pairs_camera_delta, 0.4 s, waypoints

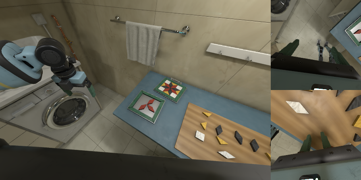R 526 350 369, 0 67 75, 93 -27 24, 33. L -264 19 442, 0 66 75, 100 5 -4, 110. Base. Camera 1354, 0 -66 -75

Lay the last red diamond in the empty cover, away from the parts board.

R: position x=+70 y=+47 z=-42 rotation rx=+0.1 ry=-0.7 rz=-1.1 | L: position x=+0 y=+0 z=+0 | base forward=+0 left=+0 turn_left=+0.0
